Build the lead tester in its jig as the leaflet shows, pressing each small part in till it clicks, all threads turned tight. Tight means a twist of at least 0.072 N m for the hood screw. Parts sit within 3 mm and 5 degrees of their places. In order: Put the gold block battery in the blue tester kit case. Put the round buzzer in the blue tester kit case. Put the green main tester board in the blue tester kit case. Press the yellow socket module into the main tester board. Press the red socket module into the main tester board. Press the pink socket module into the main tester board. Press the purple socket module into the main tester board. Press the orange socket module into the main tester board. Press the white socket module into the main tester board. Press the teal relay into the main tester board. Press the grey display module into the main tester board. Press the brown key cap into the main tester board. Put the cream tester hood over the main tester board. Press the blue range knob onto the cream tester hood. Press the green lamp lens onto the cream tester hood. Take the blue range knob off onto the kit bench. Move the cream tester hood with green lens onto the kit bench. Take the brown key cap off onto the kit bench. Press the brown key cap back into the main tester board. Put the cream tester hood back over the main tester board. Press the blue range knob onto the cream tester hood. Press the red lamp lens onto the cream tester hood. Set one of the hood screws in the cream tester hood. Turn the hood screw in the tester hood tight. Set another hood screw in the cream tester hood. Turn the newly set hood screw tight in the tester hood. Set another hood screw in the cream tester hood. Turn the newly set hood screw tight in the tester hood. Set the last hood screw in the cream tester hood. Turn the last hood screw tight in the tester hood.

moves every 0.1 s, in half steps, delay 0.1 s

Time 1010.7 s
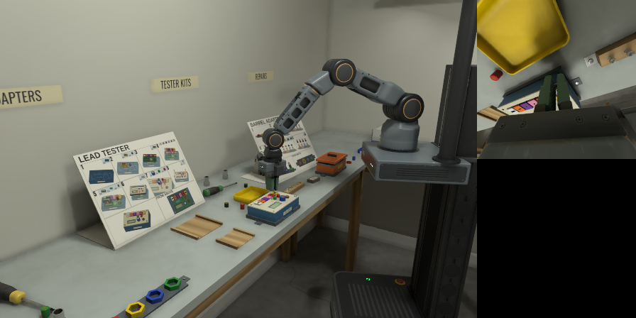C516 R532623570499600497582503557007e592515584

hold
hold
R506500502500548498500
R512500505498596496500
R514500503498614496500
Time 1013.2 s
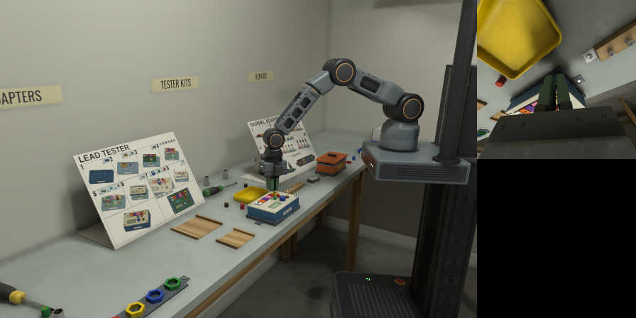C516 R534623571498600497599502516007e592514584

R514500501498616496500
R514500497498616494500
R512498495498616494510
R511498491498614496505
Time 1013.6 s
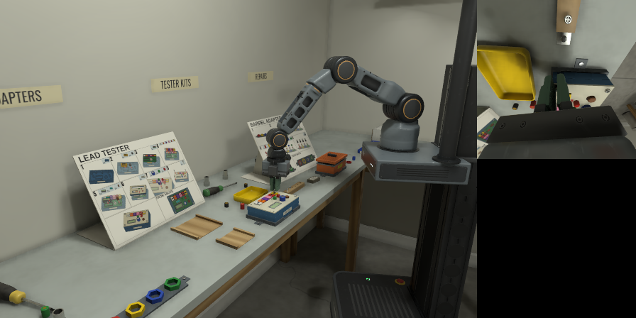C516 R536623570499600497583499444007e593512584

R509498491498606496500
R506498494498568496500
R502498498498518498500
R498500504500458500500
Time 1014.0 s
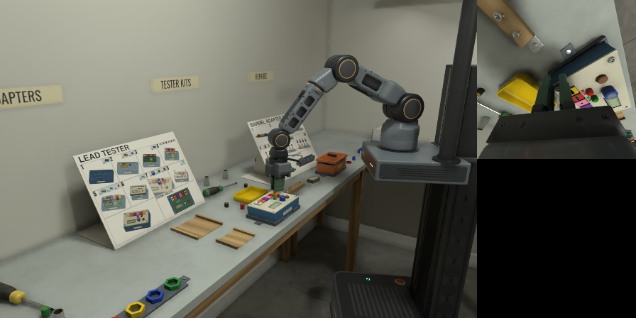C516 R537623569499600497547498412012e594511583

R493502510502410502500
R489502509502388504500
R487500507500384504500
R486500505500384504500
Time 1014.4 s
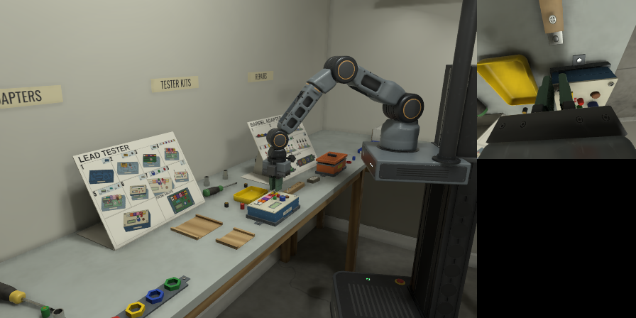C516 R535623571499600497594500466012e593512584

R486500501502384504488
R486500499502386504500
R488500495502392504500
R492500497500432502500
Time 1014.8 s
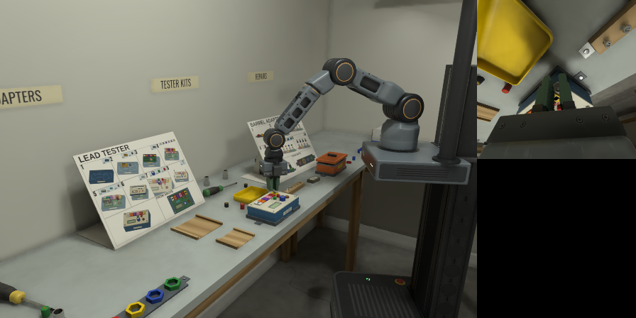C516 R532623570499600497585502552008e592514584

R498500500500474502500
R500500500
hold
hold
R506500502498548498500
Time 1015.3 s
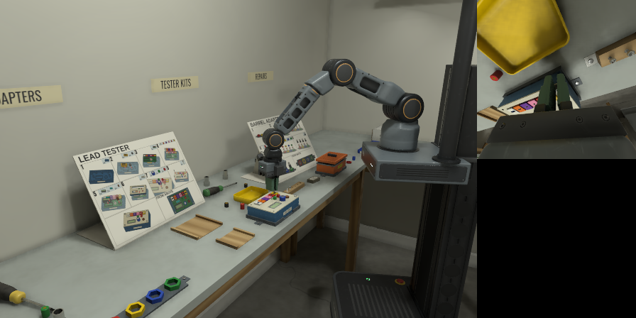C516 R532623570499600497583503556007e592515584

R512500505498596496500
R514500503498614496500
R514500499500614496500
R514500497500614496500
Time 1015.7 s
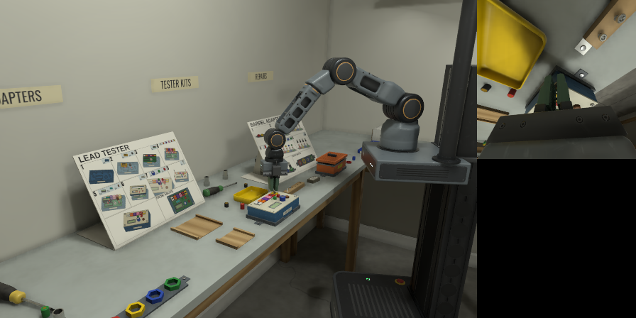C516 R535623571499600497599501484007e593513584

R512498495498614496510
R511498491498616496505
R509498491498608494500
R505498492498568496500
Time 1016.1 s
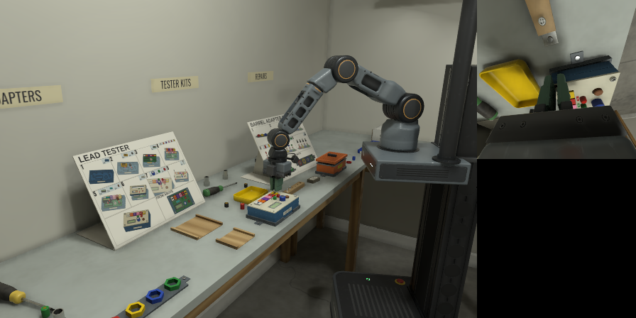C516 R537623569499600497555499416012e594511583

R502500498498518498500
R498502506500458502500
R493502510500410502500
R489500509502388504500
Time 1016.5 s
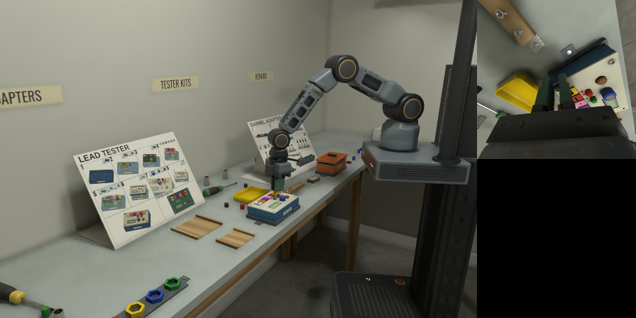C516 R537623570499600497564498423012e593512584

R487500507502384504500
R488500503502384504500
R486500501500384504487
R486500499500384504500
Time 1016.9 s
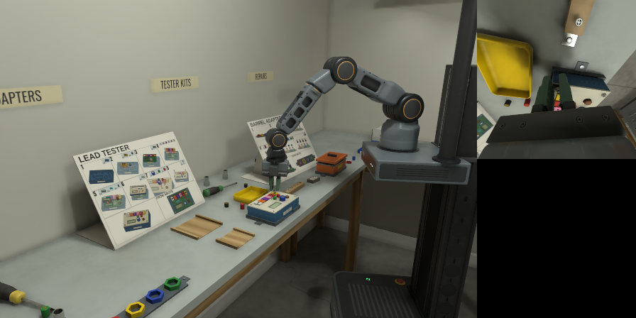C516 R534623571499600497600501508012e592513584

R488500497502392504500
R492498497502432502500
hold
R500498500500496500500
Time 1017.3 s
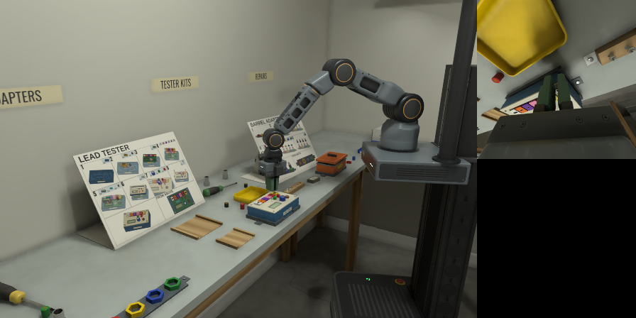C516 R532623570499600497583502556008e592515584

hold
hold
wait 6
R506498502498548498500
R510498505498594498500
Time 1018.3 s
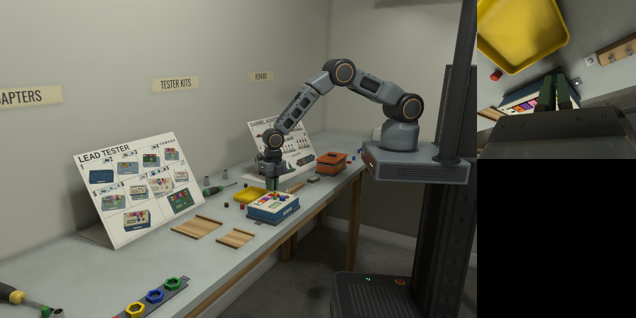C516 R533623570499600497589502545008e592514584

R514498503498612496500
R514498501498614496500
R514498497498616494500
R512498495498616494510
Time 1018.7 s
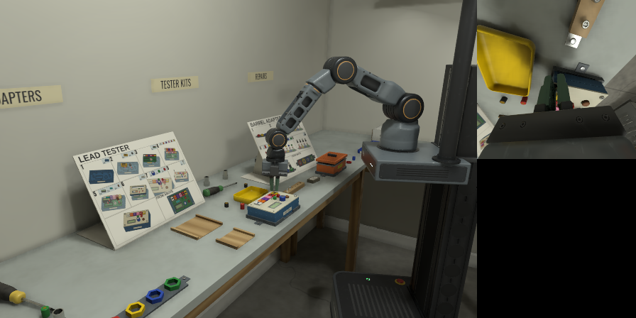C516 R535623571499600497593500464008e593512584

R511498491498616496505
R509498491498606496500
R507498492498568496500
R502498498500518498500
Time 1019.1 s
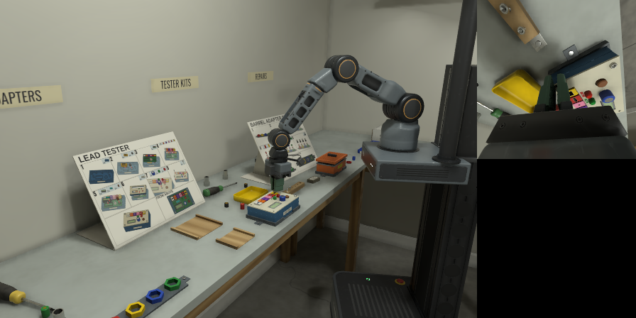C516 R537623569499600497547498412013e594511583

R498500506500458500500
R493500510500410502500
R489500509500388504500
R487500507502384504500
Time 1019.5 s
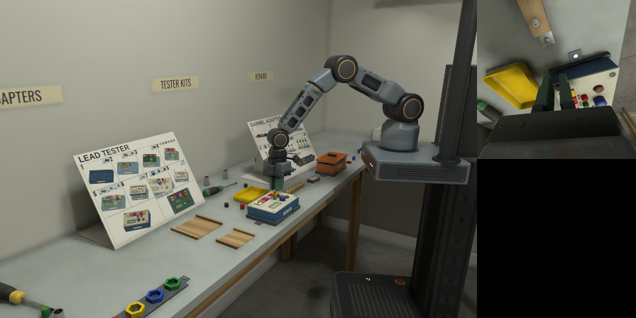C516 R536623570499600496590499457013e593512584

R488500503502384504500
R486500501502384504487
R486500499502386504500
R488500497500394504500
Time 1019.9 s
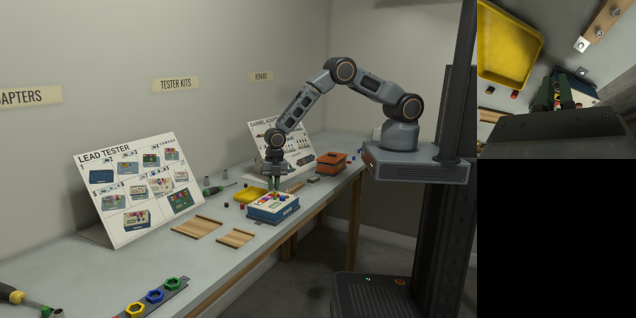C516 R533623571499600497596502529011e592514584

R492500497500432502500
R496500500500474502500
hold
R500502500500500500500
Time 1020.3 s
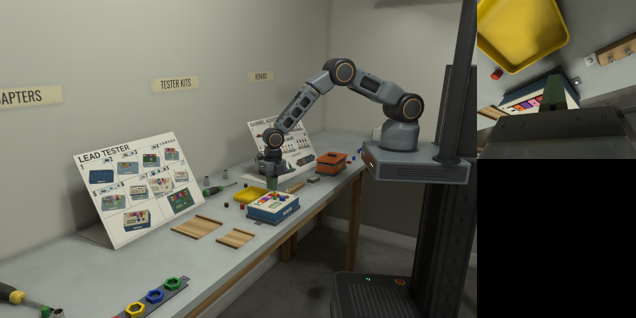C516 R532623570499600497582503557000e592514584

hold
hold
R500502500500502500513
hold
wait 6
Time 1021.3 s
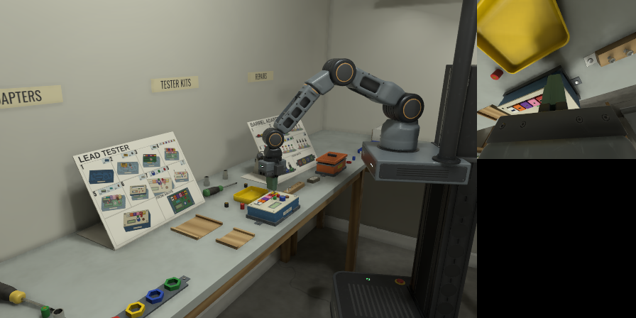C516 R532623570499600496582503557006e592514584

hold
R500500500
R500502500500500500487
R500504500500502500500
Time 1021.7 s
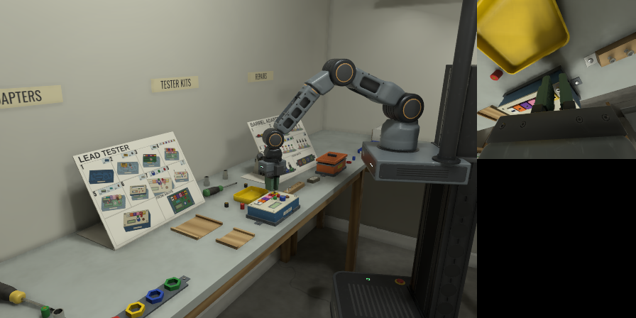C516 R532623570499600497582503557013e592515584

R500506500
hold
hold
hold
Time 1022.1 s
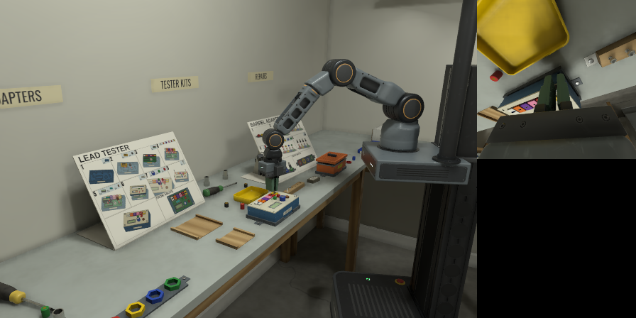C516 R532624570499600497583503556007e592515584

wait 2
R506502502500548498500
R510504503500596498500
R514504503500616496500
R514504499498616496500
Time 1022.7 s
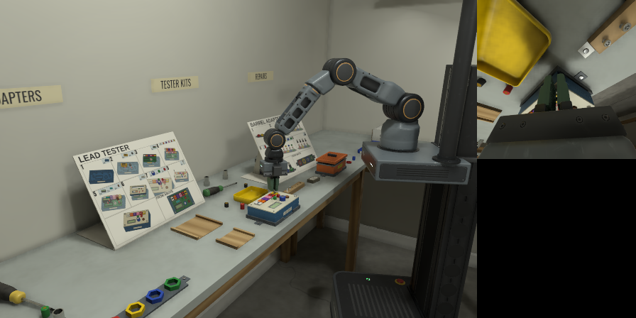C516 R534624571499600497600502504007e592513584

R514502497498616496500
R513502493498616496510
R511502491498616494505
R509502489498606494500
